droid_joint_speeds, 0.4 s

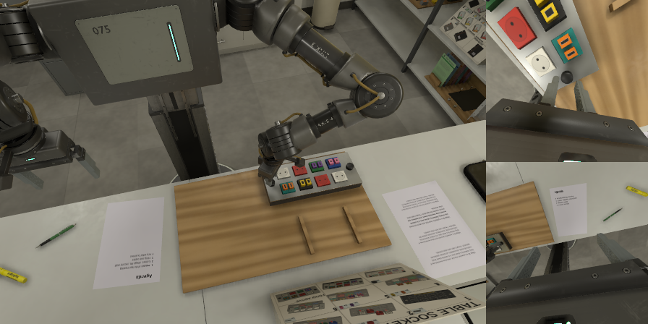R joints 123 33 -102 140 -72 23 -162, 367 -203 428, 0 0 -100, 0 -100 0, 110. L joints 66 45 -116 128 -64 -40 36, 283 288 89, 0 1 -100, 74 -67 0, 31. Torso joints 849. Base. Camera 745 130 935, -54 7 -84, 20 98 -4

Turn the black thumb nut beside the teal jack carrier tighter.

[0.00, 0.00, 0.00, 0.00, 0.00, 0.00, 0.00, 0.00, -0.03, 0.00, 0.00, -0.04, 0.04, -0.01, -0.05, 0.72, 0.000, 0.000, 0.000, 0.000]
